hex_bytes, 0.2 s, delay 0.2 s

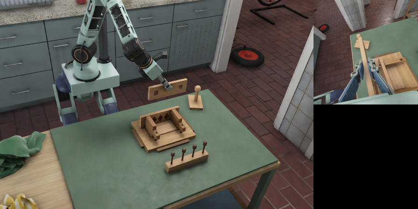R 100 830 1166, 55 79 26, 44 0 -90, 13. Base. Camera 1017, 4 63 78, 100 -6 0

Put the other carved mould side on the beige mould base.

78CA2D76680A800803F33800800800
